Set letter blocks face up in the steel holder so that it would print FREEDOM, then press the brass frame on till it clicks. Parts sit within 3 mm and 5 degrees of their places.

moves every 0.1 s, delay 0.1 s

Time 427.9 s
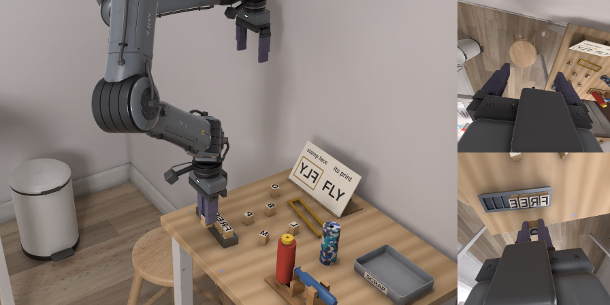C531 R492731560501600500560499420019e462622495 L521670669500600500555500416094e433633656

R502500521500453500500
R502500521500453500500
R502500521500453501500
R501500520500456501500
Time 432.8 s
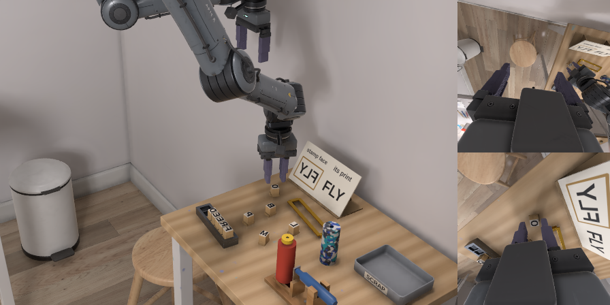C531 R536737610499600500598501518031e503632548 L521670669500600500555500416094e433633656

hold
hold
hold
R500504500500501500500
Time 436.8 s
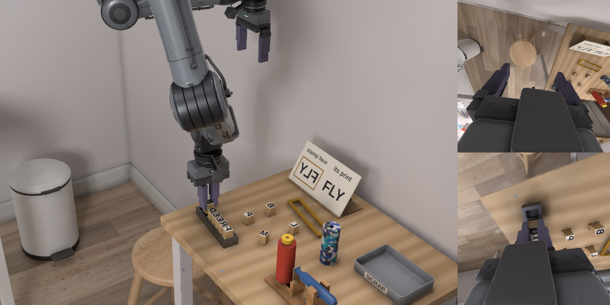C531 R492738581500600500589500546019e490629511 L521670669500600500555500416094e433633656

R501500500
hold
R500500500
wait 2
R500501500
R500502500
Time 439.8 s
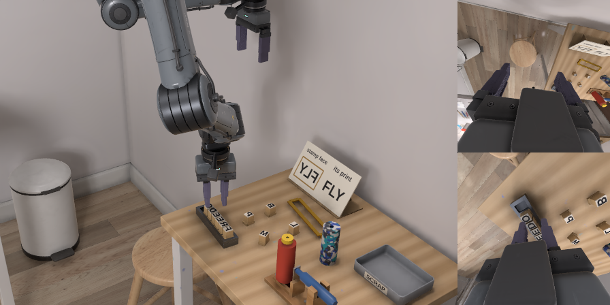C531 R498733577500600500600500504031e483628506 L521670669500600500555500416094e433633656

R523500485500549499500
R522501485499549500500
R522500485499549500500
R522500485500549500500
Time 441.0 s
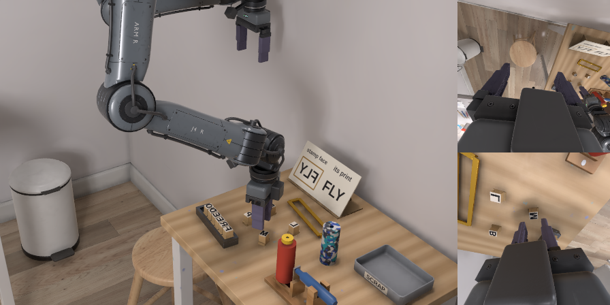C531 R525734558500600500453500412031e454637525 L521670669500600500555500416094e433633656

R501507500499501500500
hold
hold
hold
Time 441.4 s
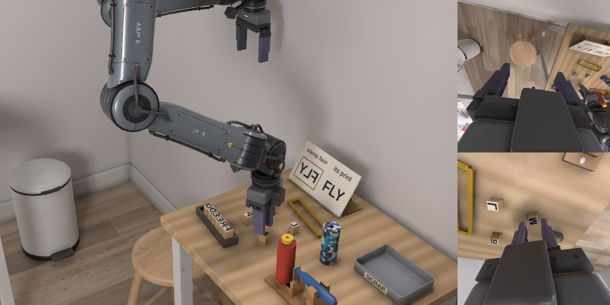C531 R526737558500600500448500414031e456637526 L521670669500600500555500416094e433633656

R500503500
R500507500
R500512500
R500514500500499500500
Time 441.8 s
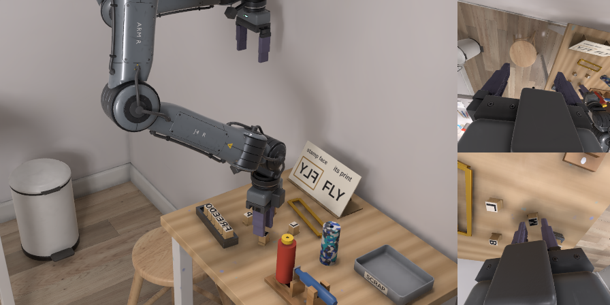C531 R526739558500600500449500414031e457637526 L521670669500600500555500416094e433633656

R500512500
R500507500
R500503500
hold
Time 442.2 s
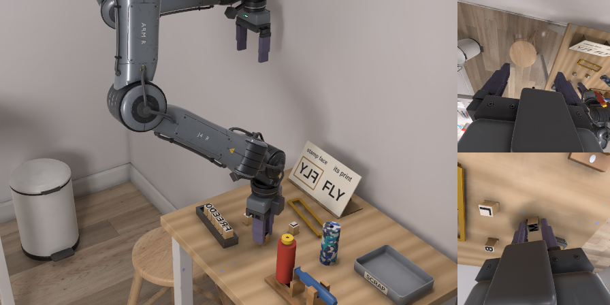C531 R526744558500600500449499414031e459638526 L521670669500600500555500416094e433633656

hold
R500500500500500500483
hold
hold
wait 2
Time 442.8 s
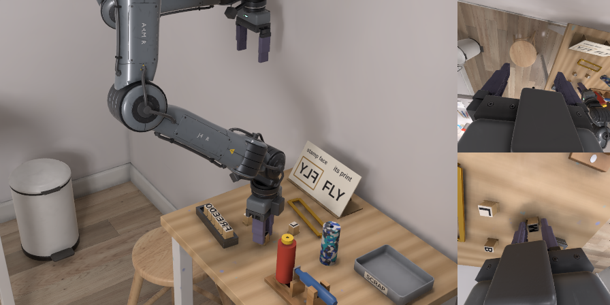C531 R526744558500600500449500414029e459638526 L521670669500600500555500416094e433633656

hold
R500499500
R500495500500500500493e499499496
R500488500
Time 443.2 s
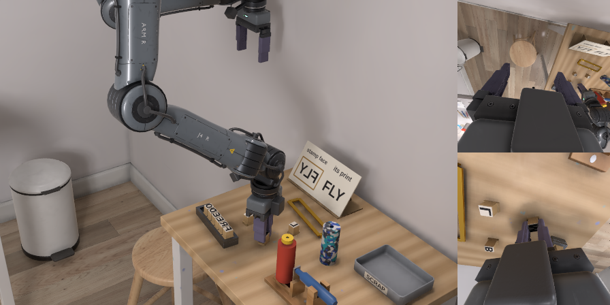C531 R526744558500600500449500414019e459638526 L521670669500600500555500416094e433633656

R499479500
R496473503501502500504
R486477510500506500500
R475485519500511500500
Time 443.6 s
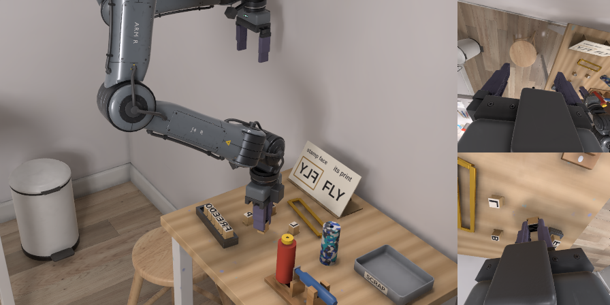C531 R524734559500600500447500415019e454637525 L521670669500600500555500416094e433633656

R464493529500516500500
R457498534500519500500
R455500535500520500500e483494495
R455500535500520500500
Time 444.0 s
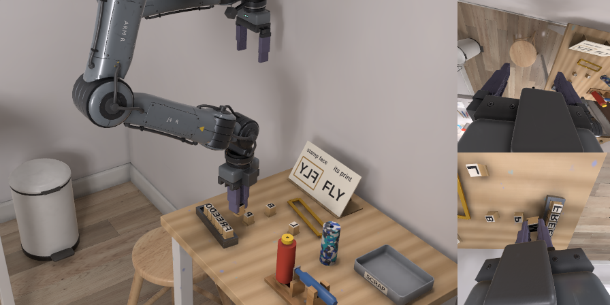C531 R508731572500600500428500431019e443635526 L521670669500600500555500416094e433633656

R458500532500518500500
R463500529500515500500
R476501518500510500500
R489503508500505500500
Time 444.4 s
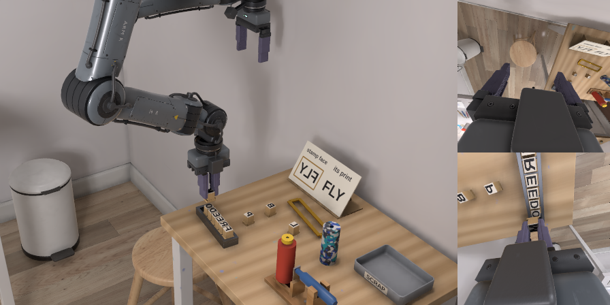C531 R491731586500600500413500451019e439633526 L521671669500600500555500416094e433633656

R497509502
R500515499500501500500
R501514498
R501510499
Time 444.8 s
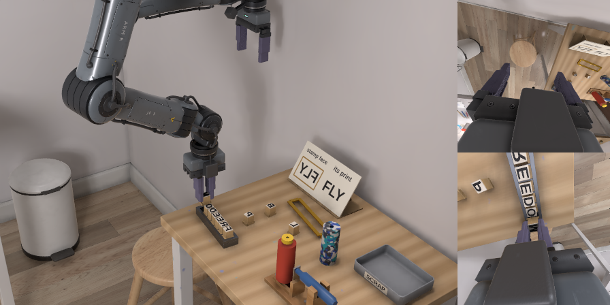C531 R489736586500600500411500455019e439634528 L521670669500600500555500416094e433633656

R501505500
hold
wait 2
R500501500
R500503500
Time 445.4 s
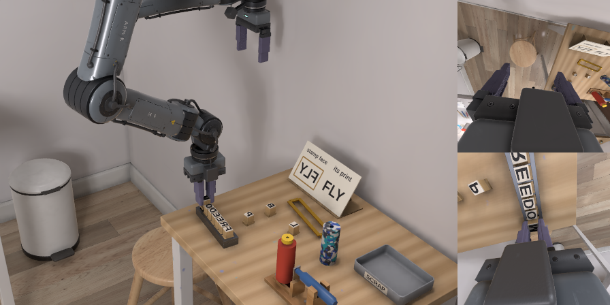C531 R490738586500600500411500454019e439634529 L521671669500600500555500416094e433633656

R500504500
R500504500
R500505500
R500505500
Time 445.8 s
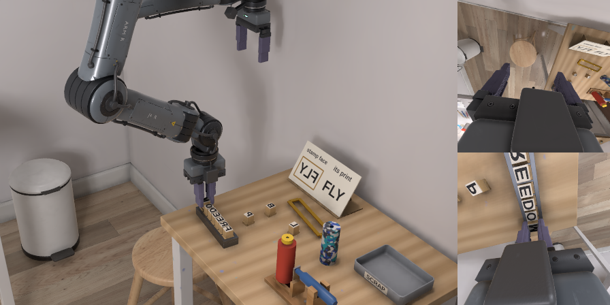C531 R490739586500600500411500454019e439634530 L521670669500600500555500416094e433633656

R500504500
hold
hold
R500501500500500500535
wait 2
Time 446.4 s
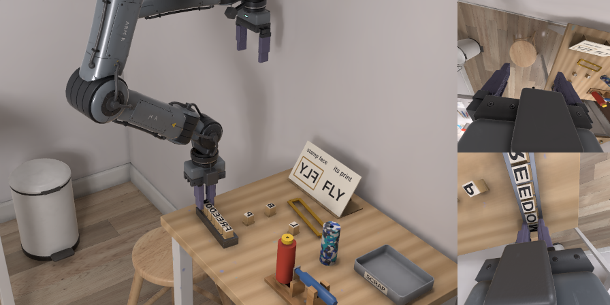C531 R490741586500600500411500455019e440635531 L521671669500600500555500416094e433633656

hold
hold
hold
hold
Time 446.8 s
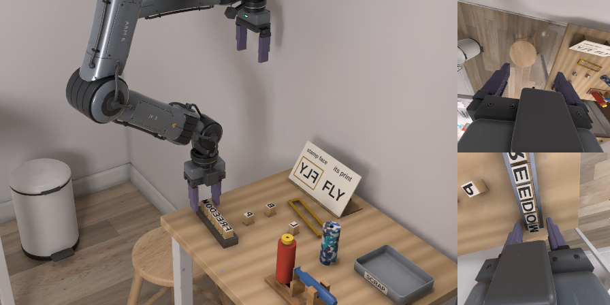C531 R490741586500600500411500455054e440635531 L521671669500600500555500416094e433633656

hold
R500497500
R500492500
R501487500e499498492
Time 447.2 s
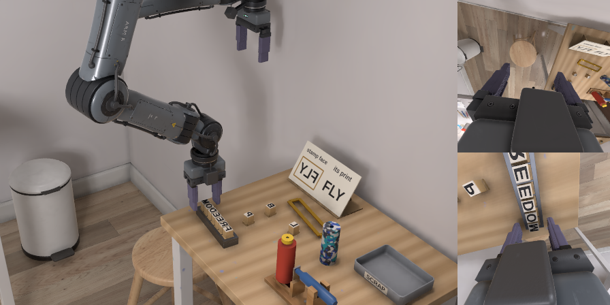C531 R490740586500600500411500455054e440635531 L521670669500600500555500416094e433633656

R503483500e499498490
R514485499e502500497
R529492499e508504508
R545498500500501500500e516508517
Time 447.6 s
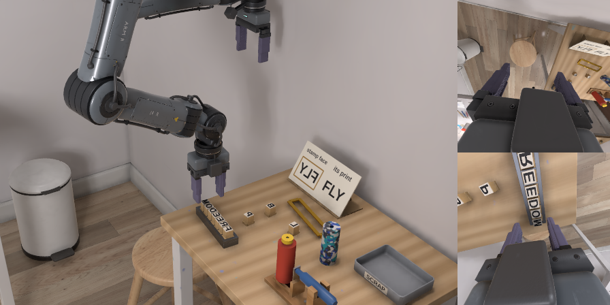C531 R494734586500600500411500455054e439634528 L521671669500600500555500416094e433633656

R553500500500502500500e523510522
R557500499500502500500e528510523
R559500498500502500500e533509523
R559500499e537507523
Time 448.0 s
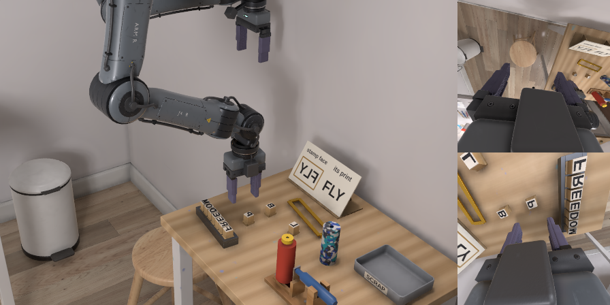C531 R518734585500600500410500457054e449638537 L521671669500600500555500416094e433633656

R559499499500501500500e541505522
R558499499500502500500e544502520
R556499499
R547501499500501500500
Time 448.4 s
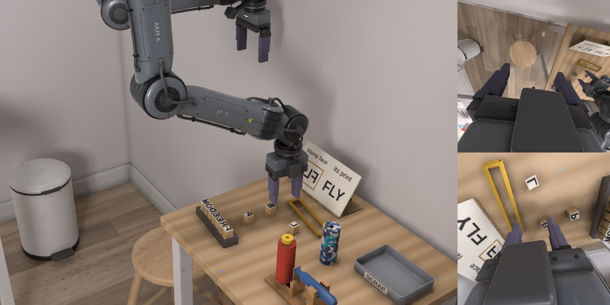C531 R544733584500600500409500459054e468640547 L521670669500600500555500416094e433633656

R533504499500501500500
R518510499
R506518499
R501520499
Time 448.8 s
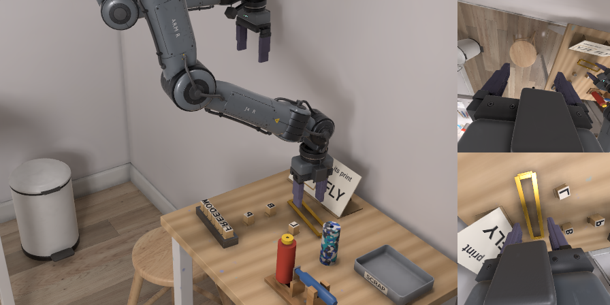C531 R556737584499600500408499460054e483639552 L521670669500600500555500416094e433633656

R500515500
R500508500
hold
hold
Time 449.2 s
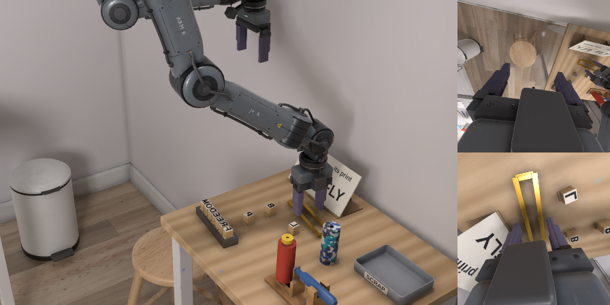C531 R556742584500600500408500460054e487637554 L521670669500600500555500416094e433633656

hold
hold
R500502501
R500504501
R500506501
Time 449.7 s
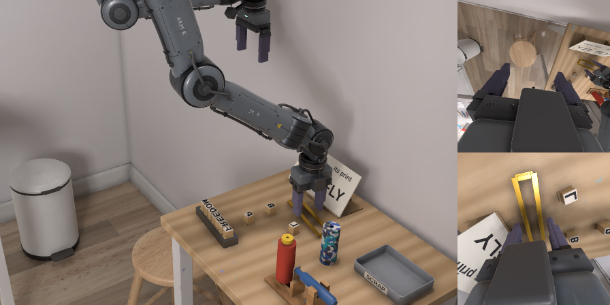C531 R556743584500600500408500460054e487637554 L521670669500600500555500416094e433633656

R500507500
R500506500
R500504500
hold
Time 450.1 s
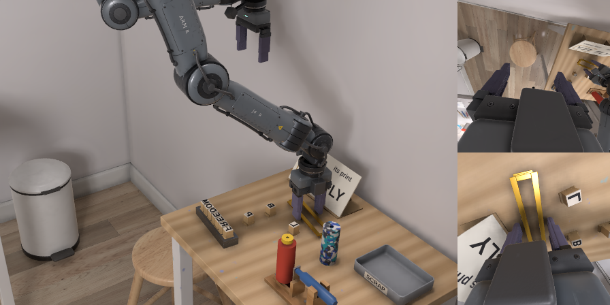C531 R556746584500600500408500460054e489637555 L521670669500600500555500416094e433633656

hold
hold
R500500500500500500466
hold
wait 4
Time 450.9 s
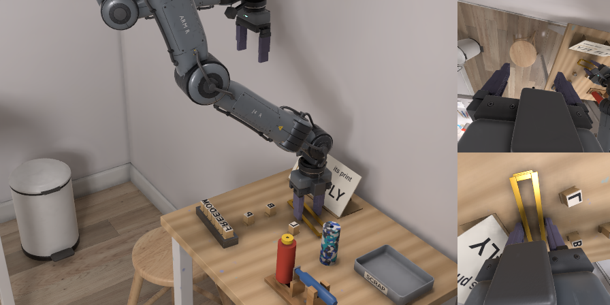C531 R556746584500600500408500460041e490637555 L521670669500600500555500416094e433633656

hold
hold
R500497500
R500492500
R500484500
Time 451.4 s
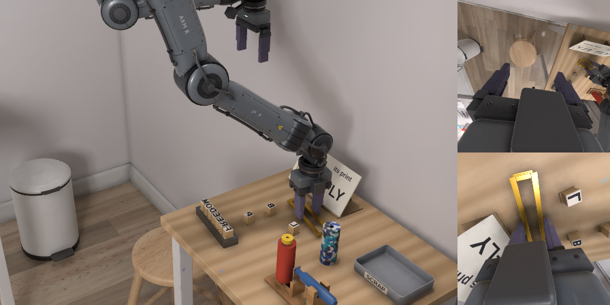C531 R556744584500600500408500460041e488637555 L521670669500600500555500416094e433633656

R500474500
R496472499
R489477498
R478486496500499500500
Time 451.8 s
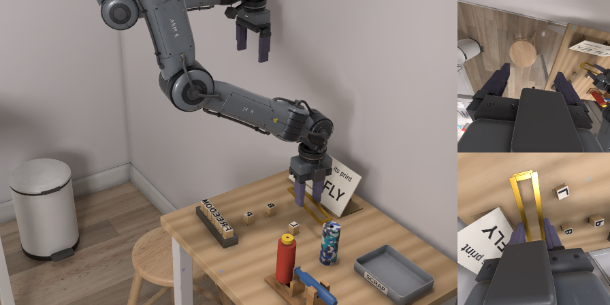C531 R555734584500600500408500460041e482639552 L521670669500600500555500416094e433633656

R467494494e467504483
R458500491500499500500
R455501490500499500500
R454500491500499500500
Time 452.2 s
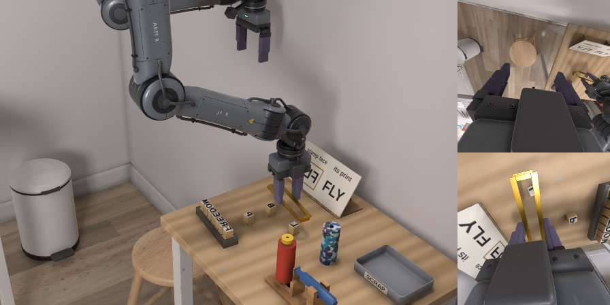C531 R539732581500600500409500458041e467640545 L521671669500600500555500416094e433633656

R455500491500498500500
R455500491
R455500491500499500500
R455501491500499500500e470489477
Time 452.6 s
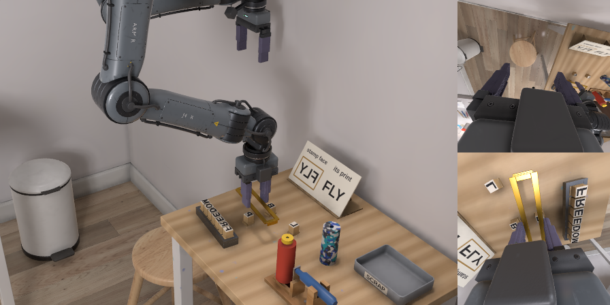C531 R519732577500600500410500457041e450638537 L521670669500600500555500416094e433633656

R455501491500498500500
R460500491
R468500494
R480502496
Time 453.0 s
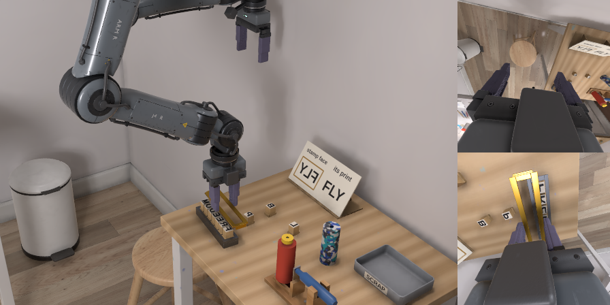C531 R500732573500600500411500455041e437633528 L521671669500600500555500416094e433633656

R492505498
R498508500500499501500
R500507501
R500505500500500500500
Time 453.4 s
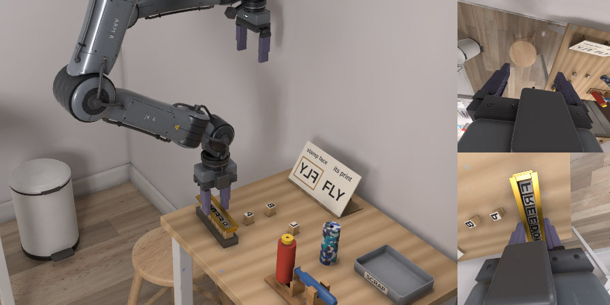C531 R496735573500600500411500454041e434632527 L521670669500600500555500416094e433633656

hold
hold
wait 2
R500501500
R500502500
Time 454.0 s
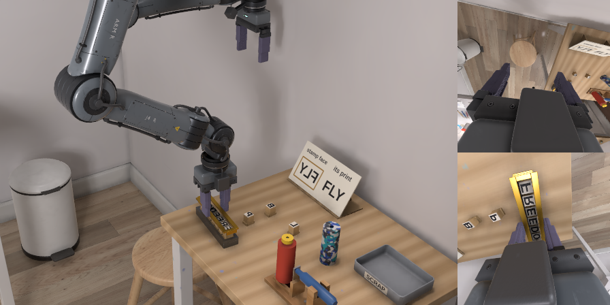C531 R496736573500600500411500454041e435632527 L521671669500600500555500416094e433633656

R500503500
R500505500
R500507500
R501508500
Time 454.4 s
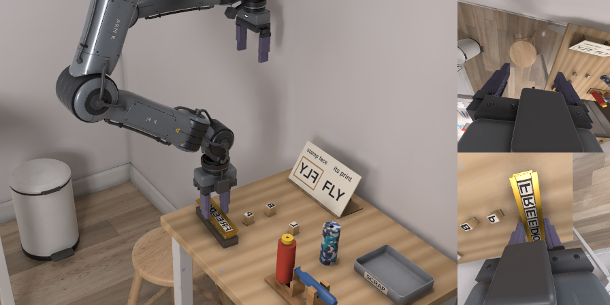C531 R496738573500600500411500454041e435633528 L521671669500600500555500416094e433633656

R501509500
R500507500
R500506500
hold
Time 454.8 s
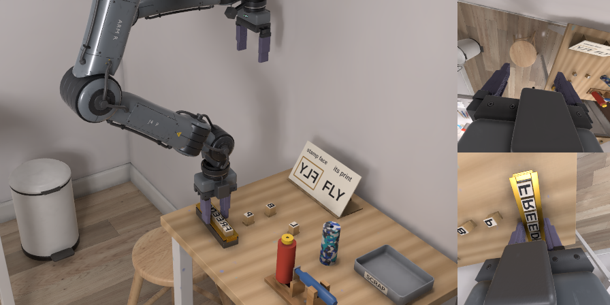C531 R496741573500600500411500454041e437634529 L521670669500600500555500416094e433633656

R500501500
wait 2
R500503499
R500504499
R500507499
R500509499e506502499
R500510499
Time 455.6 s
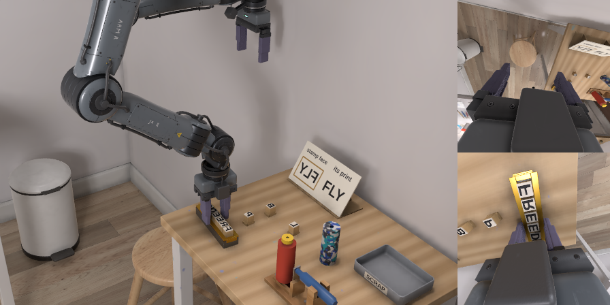C531 R497742573500600500411500454041e437634530 L521671669500600500555500416094e433633656

R500511499
hold
R500509499
R500505499
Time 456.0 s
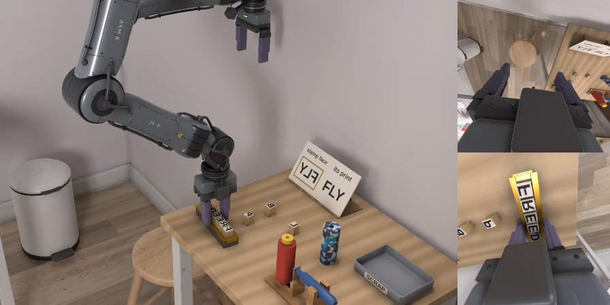C531 R496742573500600500411500454041e438634529 L521671669500600500555500416094e433633656

R500502499
R500499499
R500496499
R501495499
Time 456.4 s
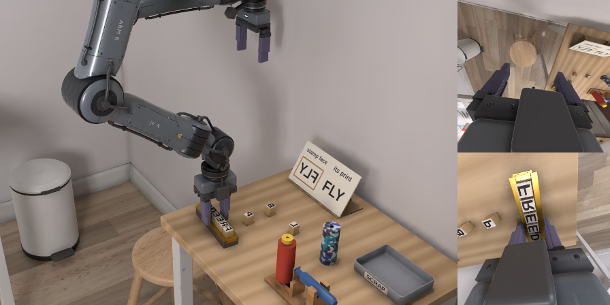C531 R496742573500600500411500454041e438634529 L521671669500600500555500416094e433633656

hold
hold
R501496501
hold
